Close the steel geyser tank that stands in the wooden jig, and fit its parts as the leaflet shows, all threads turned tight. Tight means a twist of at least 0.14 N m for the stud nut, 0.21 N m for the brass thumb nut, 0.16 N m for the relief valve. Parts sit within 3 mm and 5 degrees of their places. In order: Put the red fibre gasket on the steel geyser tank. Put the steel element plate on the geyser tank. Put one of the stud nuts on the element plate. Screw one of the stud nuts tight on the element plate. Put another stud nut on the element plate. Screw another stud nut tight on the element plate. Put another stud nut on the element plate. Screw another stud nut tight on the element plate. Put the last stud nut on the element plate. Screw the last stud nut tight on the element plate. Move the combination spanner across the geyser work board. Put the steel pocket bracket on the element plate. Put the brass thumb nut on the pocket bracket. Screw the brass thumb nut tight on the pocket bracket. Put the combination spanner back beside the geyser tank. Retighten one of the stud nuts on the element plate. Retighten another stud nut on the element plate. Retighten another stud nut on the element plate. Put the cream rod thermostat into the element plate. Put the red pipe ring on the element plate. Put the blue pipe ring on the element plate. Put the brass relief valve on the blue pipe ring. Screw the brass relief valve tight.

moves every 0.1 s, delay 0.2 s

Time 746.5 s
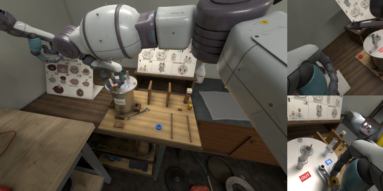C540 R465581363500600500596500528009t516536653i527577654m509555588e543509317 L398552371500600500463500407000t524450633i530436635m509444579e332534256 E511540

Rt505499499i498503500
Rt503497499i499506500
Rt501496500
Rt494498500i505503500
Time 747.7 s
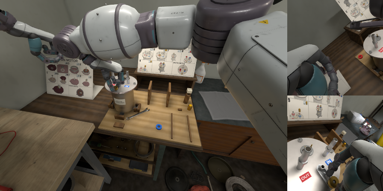C540 R465581363500600500596500528000t504544653i540570654m509555588e543509317 L398552371500600500463500407000t524450633i530436635m509444579e332534256 E511540

Rt509504499i495496498
Rt511504499i494497498
Rt512504498i493497497
Rt513505498i493496497
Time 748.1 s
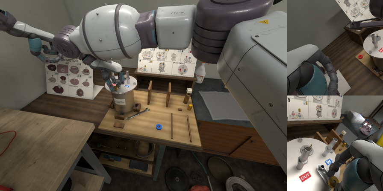C540 R465581363500600500596500528003t508541653i536573655m509555588e543509317 L398552371500600500463500407000t524450633i530436635m509444579e332534256 E511540

Rt513507498i492495498
Rt512508498i493494498
Rt511510497
Rt506500499i498502500
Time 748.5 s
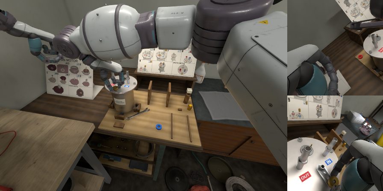C540 R465581363500600500596500528010t517536654i526577655m509555588e543509317 L398552371500600500463500407000t524450633i530436635m509444579e332534256 E511540

Rt504498499i499505500
Rt503497500i499506500
Rt497498500i502504500
Rt489500500i509500500
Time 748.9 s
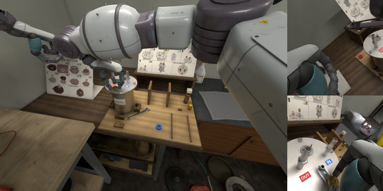C540 R465581363500600500596500528015t523533653i523582654m509555588e543509317 L398552371500600500463500407000t524450633i530436635m509444579e332534256 E511540

Rt483505500i516494500
Rt483510500i516491500
Rt490510500i509491500
Rt500510500i501491499
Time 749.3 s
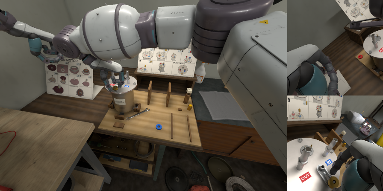C540 R465581363500600500596500528013t509534653i537580655m509555588e543509317 L398552371500600500463500407000t524450633i530436635m509444579e332534256 E511540

Rt507510499i495490498
Rt509509499i494491497
Rt509505500i496495499
Rt509504500i496496498
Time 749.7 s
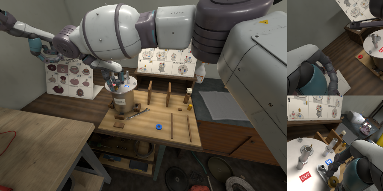C540 R465581363500600500596500528000t505544653i539570654m509555588e543509317 L398552371500600500463500407000t524450633i530436635m509444579e332534256 E511540

Rt510504499i494497498
Rt511504499i493497498
Rt513504498i493497497
Rt514506498i493496498
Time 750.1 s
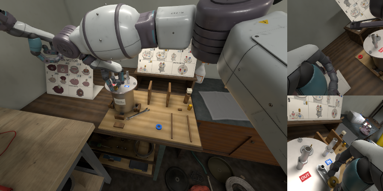C540 R465581363500600500596500528004t509540653i534574655m509555588e543509317 L398552371500600500463500407000t524450633i530436635m509444579e332534256 E511540

Rt514507498i493495498
Rt512509498i495493498
Rt510510497
Rt505499499i498503500
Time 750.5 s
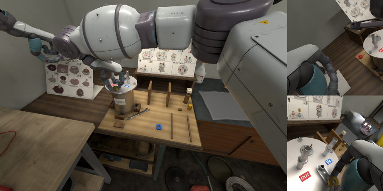C540 R465581363500600500596500529010t518535654i526578654m509555588e543509317 L398552371500600500463500407000t524450633i530436635m509444579e332534256 E511540

Rt503497499i498506500
Rt501497500i500506500
Rt493499500i507503500
Rt485504500i514497500
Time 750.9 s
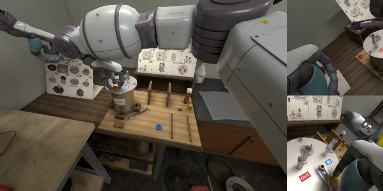C540 R465581363500600500596500528017t523532653i523583654m509555588e543509317 L398552371500600500463500407000t524450633i530436635m509444579e332534256 E511540

Rt482509500i517492500
Rt487510500i512490500
Rt496510500i503491500
Rt504510499i496491498
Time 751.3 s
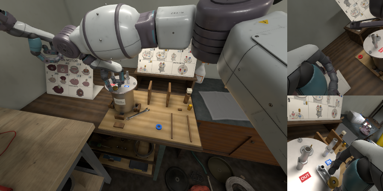C540 R465581363500600500596500528007t504538653i542576655m509555588e543509317 L398552371500600500463500407000t524450633i530436635m509444579e332534256 E511540

Rt508510499i494490497
Rt509506500i496494498
Rt509505500i496495499
Rt510504499i495496498
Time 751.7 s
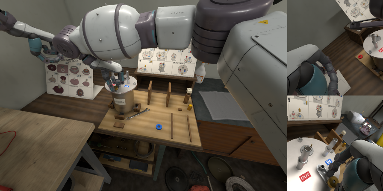C540 R465581363500600500596500528000t505544653i539570654m509555588e543509317 L398552371500600500463500407000t524450633i530436635m509444579e332534256 E511540

Rt511504499i494497498
Rt512504498i493497497
Rt513506498i492496498
Rt514507498i492495498
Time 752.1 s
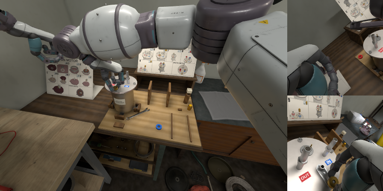C540 R465581363500600500596500528004t509540653i535573654m509555588e543509317 L398552371500600500463500407000t524450633i530436635m509444579e332534256 E511540

Rt513509498i494494498
Rt511510498
Rt506500499i498503500
Rt504497499i499505500
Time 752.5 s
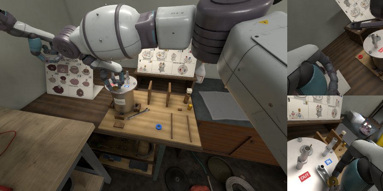C540 R465581363500600500596500529011t519535654i524577654m509555588e543509317 L398552371500600500463500407000t524450633i530436635m509444579e332534256 E511540

Rt503497499i499506500
Rt497498500i504504500
Rt488502500i511499500
Rt482507500i516493500
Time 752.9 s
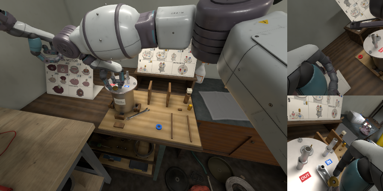C540 R465581363500600500596500528017t522531653i524583654m509555588e543509317 L398552371500600500463500407000t524450633i530436635m509444579e332534256 E511540

Rt484510500i515491500
Rt492510500i507491500
Rt501510500i499491499
Rt507510500i494490498
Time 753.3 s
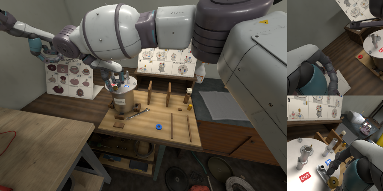C540 R465581363500600500596500528004t503540653i542575655m509555588e543509317 L398552371500600500463500407000t524450633i530436635m509444579e332534256 E511540

Rt510506500
Ri496495498
Rt509504499i495496498
Rt510504499i494496498
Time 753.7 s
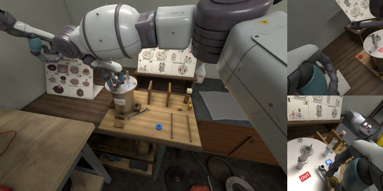C540 R465581363500600500596500528000t506543654i539571654m509555588e543509317 L398552371500600500463500407000t524450633i530436635m509444579e332534256 E511540

Rt512504499i493497498
Rt513505498i493496497
Rt514507498i493495497
Rt513508498i493494498
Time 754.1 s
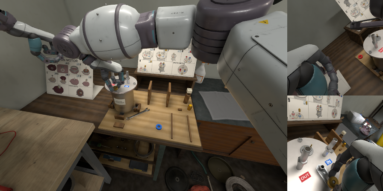C540 R465581363500600500596500528007t511538653i532575655m509555588e543509317 L398552371500600500463500407000t524450633i530436635m509444579e332534256 E511540

Rt512510497
Rt507500499i497502500
Rt504498499i499504500
Rt502496500i499506500
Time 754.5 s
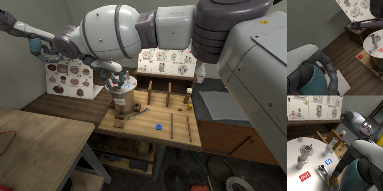C540 R465581363500600500596500529011t521535654i524578655m509555588e543509317 L398552371500600500463500407000t524450633i530436635m509444579e332534256 E511540

Rt499498500i501504500
Rt491500500i508501500
Rt484505500i515496500
Rt482509500i516492500
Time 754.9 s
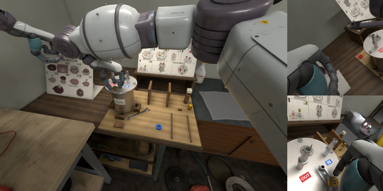C540 R465581363500600500596500528017t520531653i526583655m509555588e543509317 L398552371500600500463500407000t524450633i530436635m509444579e332534256 E511540

Rt489510500i511491500
Rt498510500i502491499
Rt506510499i496490498
Rt508510499i494490497
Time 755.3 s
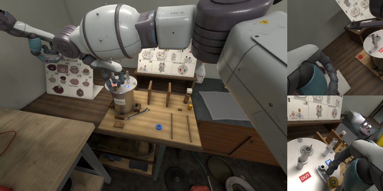C540 R465581363500600500596500528002t503542653i542573655m509555588e543509317 L398552371500600500463500407000t524450633i530436635m509444579e332534256 E511540

Rt509506500i496495499
Rt509504500i495496499
Rt510504499i494496498
Rt511504498i493496497
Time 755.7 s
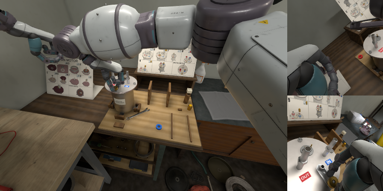C540 R465581363500600500596500528000t505543653i539571655m509555588e543509317 L398552371500600500463500407000t524450633i530436635m509444579e332534256 E511540

Rt512505498i493496497
Rt513506498i493496498
Rt513508498i493495498
Rt512509498i494494498
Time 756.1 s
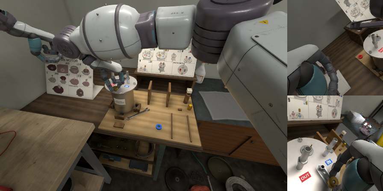C540 R465581363500600500596500528008t513537653i530576654m509555588e543509317 L398552371500600500463500407000t524450633i530436635m509444579e332534256 E511540

Rt510510497i497493498
Rt505500499i498503500
Rt503497499i499506500
Rt501497500i499506500
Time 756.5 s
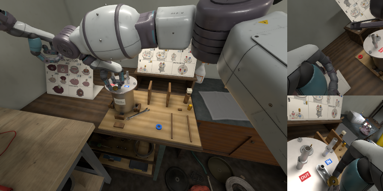C540 R465581363500600500596500529012t521534653i523578654m509555588e543509317 L398552371500600500463500407000t524450633i530436635m509444579e332534256 E511540

Rt495498500i505503500
Rt487502500i513498500
Rt482508500i517493500
Rt485510500i514491500
